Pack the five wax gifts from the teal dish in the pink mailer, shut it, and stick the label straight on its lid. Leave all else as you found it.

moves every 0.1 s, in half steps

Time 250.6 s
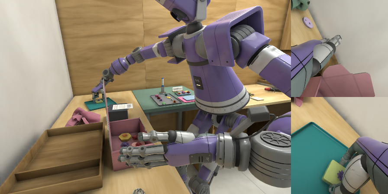C518 R403592527500600500417500444029t515515624i515576625m507544568r490540559e486510536 L505542331446482582582468547030t555396575i527357597m504346602r482355597e617540337

R502498500m500500497r500501497
R502466500
R500430498m500500497
R505408490500506500500r500501499
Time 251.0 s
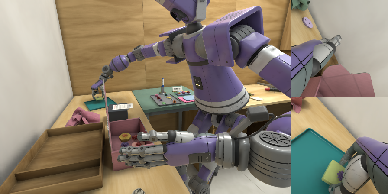C518 R403583527500600500417500444029t515515624i515575625m507544564r490541557e488506539 L505542331446482582582468547030t555396575i527357597m504346602r482355597e617540337

R511412477500512500500
R523432447500516498500m500501499r500501499
R533456418500520498500
R540474400500526500500
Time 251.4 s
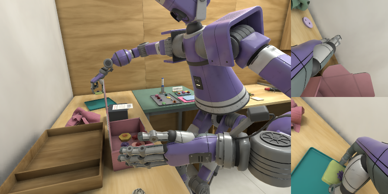C518 R409571515500600501411501455030t515515624i515575625m507545563r490542556e496501546 L505542331446482582582468547030t555396575i527357597m504346602r482355597e617540337

R542484396500530500500
R545490392498530500500
R545492390498530500500
R542490394498530500500
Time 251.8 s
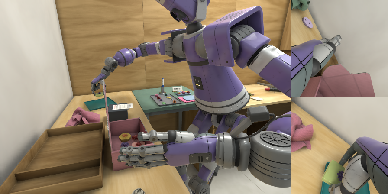C518 R418568493500600500403500474030t515515624i515575625m507545563r490542556e498500546 L505542331446482582582468547030t555396575i527357597m504346602r482355597e617540337

R542490394500532500500
R542490394500532500500e448502463
R543490392500532500500e437498450
R542490396498528500500e433500440
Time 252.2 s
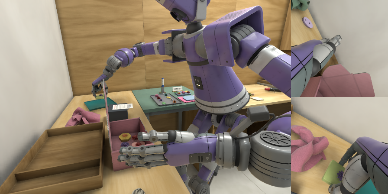C518 R427566471500600500400500496030t515515624i515575625m507545563r490542556e488501539 L505542331446482582582468547030t555396575i527357597m504346602r482355597e617539337

R548492395498524498500e432502432
R554492401500522498500e434504426
R560492403500520500500e437504418
R568496408500520500500e439506406
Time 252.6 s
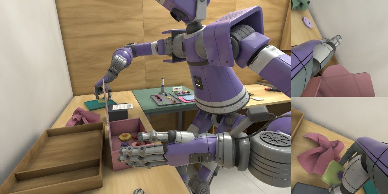C518 R438565451500600499401500511030t515515624i515575625m507545563r490542556e475501525 L505542331446482582582468547030t555396575i527357597m504346602r482355597e617540337

R573498412500520500500
R581498419500518498500
R587500423500514498500
R587500427e468510398
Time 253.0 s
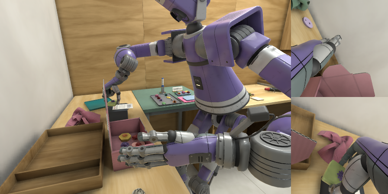C518 R455564434500600499403500523030t515515624i515575625m507545563r490542556e465504505 L505542331446482582582468547030t555396575i527357597m504346602r482355597e617540337

R587500423500500500500e473490384
R575500416500494500500e479464377
R562502408500490498500e492454369
R548502401500484498500t500512499i502487498r500501500e503468378
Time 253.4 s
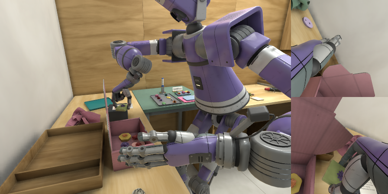C518 R470565416500600500402500518030t515515624i515575625m507545563r490542556e460499480 L505542331446482582582468547030t555396575i527357597m504346602r482355597e617540337

R539500392500480500500e511488388
R533502390500476500500e516502403
R531502390500472498500e521504411
R531502388498470498500e525504415
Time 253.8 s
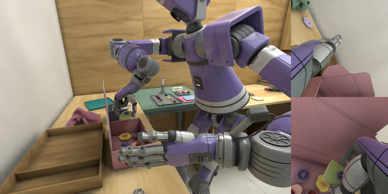C518 R477565394500600501400500500030t515515625i515575626m507545563r490543556e464498458 L505542331446482582582468547030t555396575i527357597m504346602r482355597e617539337

R531502390498472500500e529504420
R531504392498472500500e533510424
R528508396498474500500e536520428
R519532419498478500500e529534450
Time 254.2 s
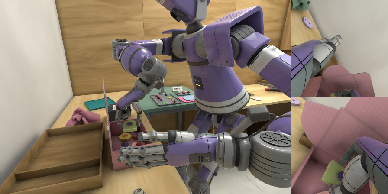C518 R483567372501600500402501482030t515515625i515575626m507545563r490543556e470500442 L505542331446482582582468547030t555396575i527357597m504346602r482355597e617540337

R510556440498484500500e524554467
R500572470498490500500e517576489
R495580488e514590505
R490580497e515592513
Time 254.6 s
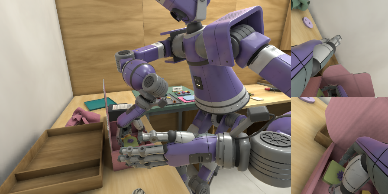C518 R483581366501600500403501476030t515515625i515575626m507545563r490543556e474513438 L505542331446482582582468547030t555396575i527357597m504346602r482355597e617539337

R490578499e519588513
R494560500e519570511
R498540502e515552509
R500520502e510528507
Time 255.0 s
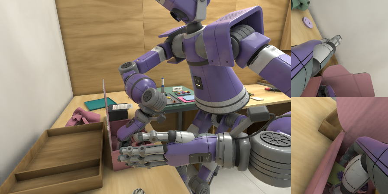C518 R482592366501600500403501476030t515515625i515575626m507545563r490543556e478528441 L505542331446482582582468547030t555396575i527357597m504346602r482355597e617540337

hold
hold
hold
hold
hold
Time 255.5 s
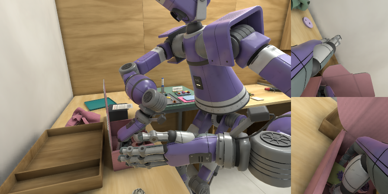C518 R482592366500600499403500476030t515515625i515575625m507545563r490543556e478529441 L505542331446482582582468547030t555396575i527357597m504346602r482355597e617539337

hold
hold
Rt502513498i501488498
hold
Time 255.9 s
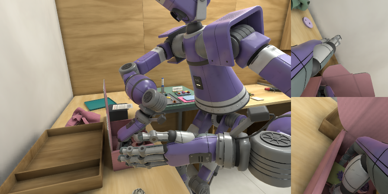C518 R482592366500600499403500476030t515515625i515575625m507545563r490543556e478529441 L505542331446482582582468547030t555396575i527357597m504346602r482355597e617540338

hold
hold
hold
hold
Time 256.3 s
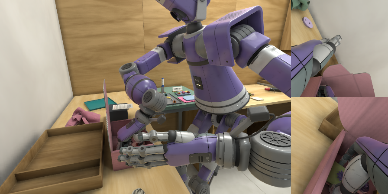C518 R482592366500600499403500476030t516515624i515575625m507545563r490543556e478529441 L505542331446482582582468547030t555396575i527357597m504346602r482355597e617540338

hold
R500502500
hold
hold
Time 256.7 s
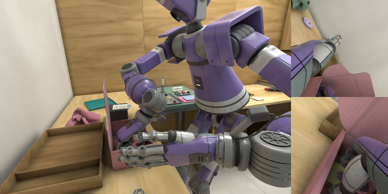C518 R482592366500600499403500476030t516515624i515575625m507545563r490543556e478529441 L505542331446482582582468547030t555396575i527357597m504346602r482355597e617539337

hold
hold
hold
hold
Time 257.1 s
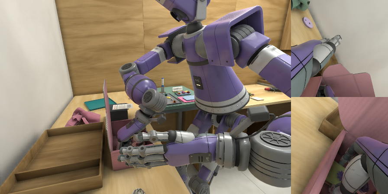C518 R482592366500600499403500476030t516515624i515575625m507545563r490543556e478529441 L505542331446482582582468547030t555396575i527357597m504346602r482355597e617539337

hold
hold
Rt500512499
hold
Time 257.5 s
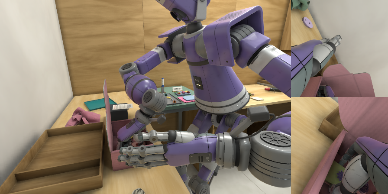C518 R482592366500600499403500476030t516515624i515575625m507545563r490543556e478529441 L505542331446482582582468547030t555396575i527357597m504346602r482355597e617539337

hold
hold
hold
hold
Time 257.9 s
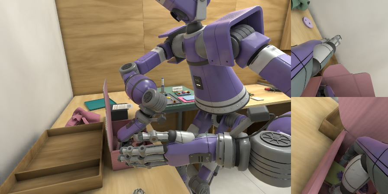C518 R482592366500600499403500476030t515515625i515575625m507545563r490543556e478529441 L505542331446482582582468547030t555396575i527357597m504346602r482355597e617539337

hold
hold
hold
hold
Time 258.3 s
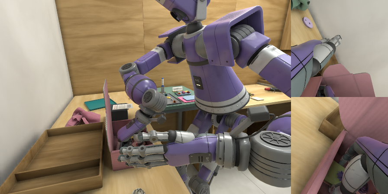C518 R482592366500600499403500476030t515515625i515575625m507545563r490543556e478529441 L505542331446482582582468547030t555396575i527357597m504346602r482355597e617539337

hold
hold
hold
hold
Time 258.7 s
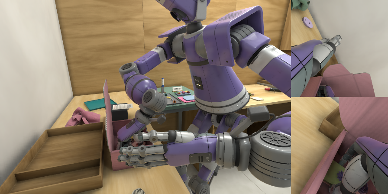C518 R482592366500600499403500476030t515515625i515575625m507545563r490543556e478529441 L505542331446482582582468547030t555396575i527357597m504346602r482355597e617539337

hold
R500502500502502500500t500507499i501494499
Rt501500500i500499500
Rt500499500i500501500
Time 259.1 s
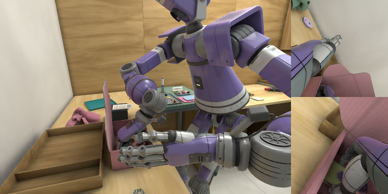C518 R482592366500600500403500477031t515514625i515575625m507545563r490543556e479529441 L505542331446482582582468547030t555396575i527357597m504346602r482355597e617539337

Rt500499500i500502500
Rt500498500i500502500
Rt500497500i500503500
Rt500496500i500507500m500499504r500498504
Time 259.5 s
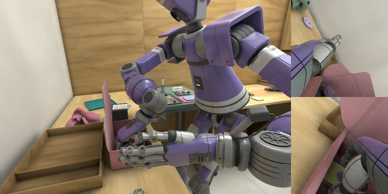C518 R482592366500600500403500477035t515511625i515577625m507545563r490543556e479529441 L505542331446482582582468547030t555396575i527357597m504346602r482355597e617539337

Rt500499500i500508500m500499507r500499505
Ri501508500m500498507r500499505
Rt500501500m500500506r500499505
R500482500i500503500m500500504r500499505
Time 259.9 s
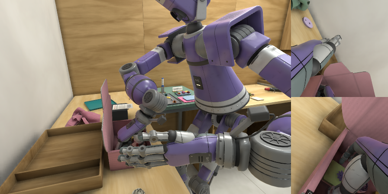C518 R482592366500600500403500477039t515510625i515585625m507543571r490541562e479529441 L505542331446482582582468547030t555396575i527357597m504346602r482355597e617539337

R502448502t500502500i500501500m500501503r500499504
R506420502t500506500i500493500m500500501r500499501
R508412504t500510499i500488500m500500497r500500497e482458499
R508412508t500499500i500499500m500500501r500500501e482456499
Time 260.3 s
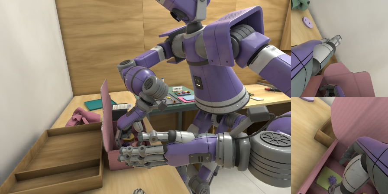C518 R483579366500600500403500477031t515516624i515579625m507543573r490540564e476524441 L505542331446482582582468547030t555396575i527357597m504346602r482355597e617540337

R505410514500504500500i500503500e484458501
R504420536500510500500r500500502e477454513
R502438566500514500500e468438530
R499458590502518500500e461426546
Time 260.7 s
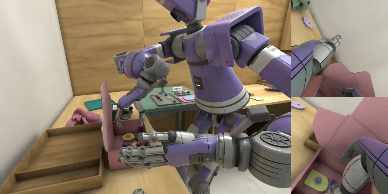C518 R484563374500600499402500482036t515512625i515582625m507543574r490540566e471514444 L505542331446482582582468547030t555396575i527357597m504346602r482355597e617540337

R498470602502522500500e465422552
R498480608502524498500e469422556
R497480610502526498500e474418559
R495480610502526498500e482414559
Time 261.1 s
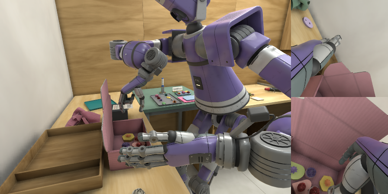C518 R484557395500600499400500498037t515511625i515582625m507544575r490540566e464498455 L505542331446482582582468547030t555396575i527357597m504346602r482355597e617540337

R495478610502526500500e493410556
R499486586502520500500e497432544
R499494544502512498500e501466522
Re500488508
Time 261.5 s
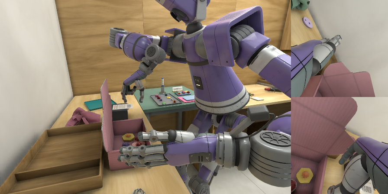C518 R483554412500600499401500512037t515511625i515582625m507544575r490540566e463484464 L505542331446482582582468547030t555396575i527357597m504346602r482355597e617540337

hold
hold
hold
R503508478500514500500t500498500i500502500e508494466
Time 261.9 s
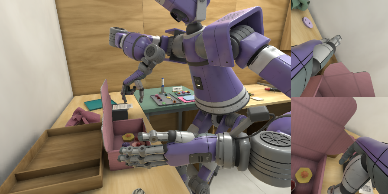C518 R483554412500600500401500512037t515511625i515582625m507544575r490540566e463484464 L505542331446482582582468547030t555396575i527357597m504346602r482355597e617540337

R505516456500530500500t500497500i500503500e520494431
R507520444500536500500e523502423
R505518446500536500500
R505520448500538500500
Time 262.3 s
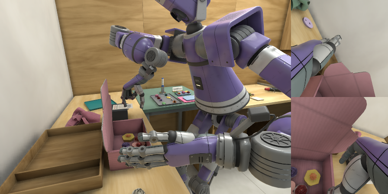C518 R484558402500600500406500534041t515509625i515585625m507544575r490540566e467485451 L505542330446482582582468547030t555396575i527357597m504346602r482355597e617540337

R505520446500538500500
R507520444500538502500e526542441
R507520442500538502500e525556447
R508528438498536500500e529574448
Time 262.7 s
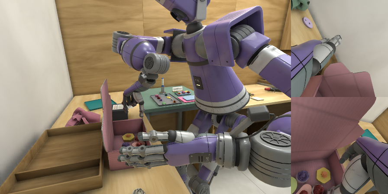C518 R485562391500600500419500559041t515509625i515585625m507544575r490540566e473493438 L505542331446482582582468547030t555396575i527357597m504346602r482355597e617539337

R508538438498534500500e537574446
R507554452500532500500e537574458
R506568468500528502500e534572470
R501574488498516502500e523572489
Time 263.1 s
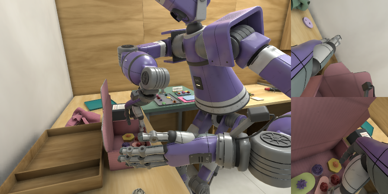C518 R487572381500600501435500576041t515509625i515585625m507544575r490540566e480509429 L505542331446482582582468547030t555396575i527357597m504346602r482355597e617540337

R500574496e518570501
R502572500e518568507
R502568500e520564507
R502554500e516546505
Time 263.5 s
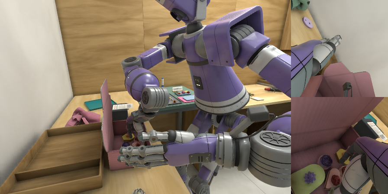C518 R487587380500600500437500577041t515509625i515585625m507544575r490540566e484523430 L505542331446482582582468547030t555396575i527357597m504346602r482355597e617539337

R500540500e512536505
R500522500
R500508500500500500500
hold
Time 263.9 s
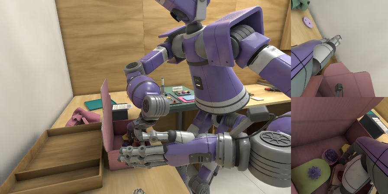C518 R487592380500600500437500577041t515509625i515585625m507544575r490540566e486528430 L505542331446482582582468547030t555396575i527357597m504346602r482355597e617540337

hold
Rt500502500i500497500
Rt500508500i500492500
Rt500501500i500499500
Rt500505500i500495500m500500499r500500499
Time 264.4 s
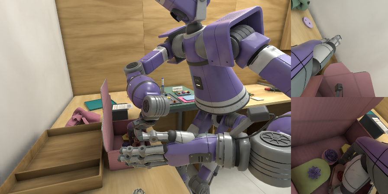C518 R487592380500600500437500577035t515512625i515581625m507544575r490540566e486528430 L505542331446482582582468547030t555396575i527357597m504346602r482355597e617540337

Rt500509499i500491499m500500497r500500497
Rt501512499i501488499
Rm500500497r500500497
Rt500512498i501488498m500500497r500500497
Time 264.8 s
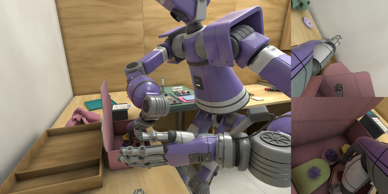C518 R487592380500600500437500577031t516515625i515578625m507544571r490541562e486528430 L505542331446482582582468547030t555396575i527357597m504346602r482355597e617540337

Rm500500497
Rm500500497r500500497
Ri501488499m500500497
Rm500500497r500501497
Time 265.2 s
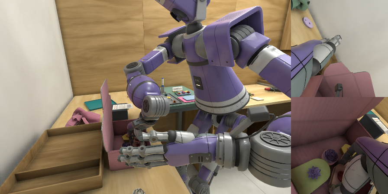C518 R487592380500600500437500577031t515515624i515578625m507544567r490541559e486528430 L505542331446482582582468547030t555396575i527357597m504346602r482355597e617540337

R496500500
R494500502m500500497r500501498
R492500502
R494500500
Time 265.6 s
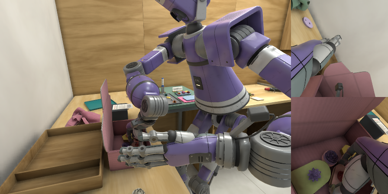C518 R486592381500600500437500577031t515515624i515578625m507544564r490542557e485527431 L505542331446482582582468547030t555396575i527357597m504346602r482355597e617540337

Rm500501499r500501499
hold
R500500500
hold
Rt500509499i501491499
Rt500503500i500497500
R500498500t500499500i500501500
Rt500499500i500501500
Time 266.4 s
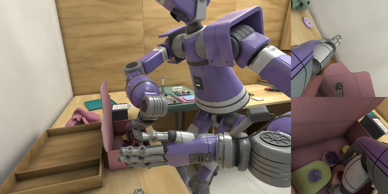C518 R486592381500600500437500577033t515514624i515579626m507545563r490543556e485527431 L505542331446482582582468547030t555396575i527357597m504346602r482355597e617540337

Rt500498500i500502500
Rt500498500i500502500
Rt500496500i500504500m500500502r500499502
Rm500499506r500499505
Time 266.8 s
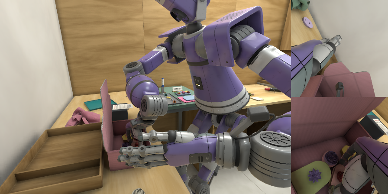C518 R486592380500600500437500577037t515511624i515582626m507545563r490542556e485527431 L505542331446482582582468547030t555396575i527357597m504346602r482355597e617540337

Rm500500506r500499505
Rm500500506r500499506
R500494500m500500505r500499505
R500468500m500499504r500499504e490476499
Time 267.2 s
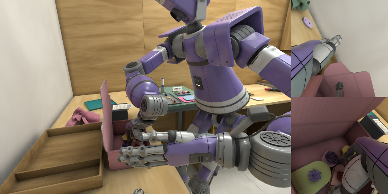C518 R486592381500600500437500577040t515509624i515584626m507544571r490541564e485527431 L505542331446482582582468547030t555396575i527357597m504346602r482355597e617540337

R500436500e480446497
R498418500m500500502e476424493
R500414502e476420495
R500414506500492500500e478420499
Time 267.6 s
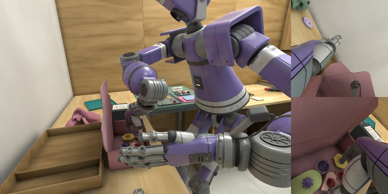C518 R486577381500600499436500577040t515509624i515584626m507544574r490540566e481514430 L505542331446482582582468547030t555396575i527357597m504346602r482355597e617540337

R499416514500482500500e475424513
R496428536502474498500e466434534
R495444558502468498500e457444556
R494462564500466500500e458448562
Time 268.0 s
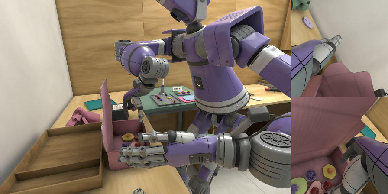C518 R485562387500600500424500565040t515509624i515584626m507544575r490540566e474500436 L505542331446482582582468547030t555396575i527357597m504346602r482355597e617540337

R494476560500464500500e469444554
R495484554502464500500e475442553
R495486554502464500500e481444551
R495484554502466498500e483450555
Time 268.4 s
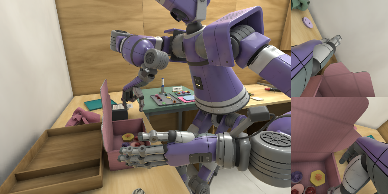C518 R484558399499600499410500543040t515509624i515584626m507544575r490540566e468488447 L505542331446482582582468547030t555396575i527357597m504346602r482355597e617539337

R495486556502466498500e480464563
R495484554500464500500e486458563
R497486550500466500500e495452558
R498490532500480500500e500462536
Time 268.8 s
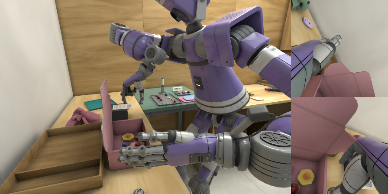C518 R483555410500600499402500520040t515509624i515584626m507544575r490540566e465479460 L505542331446482582582468547030t555396575i527357597m504346602r482355597e617539337

Re499488514
hold
hold
R500500500
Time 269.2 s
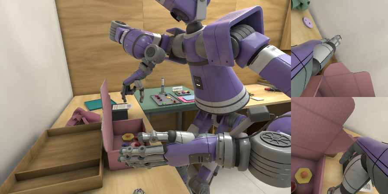C518 R483554412500600499401500517040t515509624i515584626m507544575r490540566e465477462 L505542331446482582582468547030t555396575i527357597m504346602r482355597e617539337

B497503498
B493508494
B489514489
B485520484
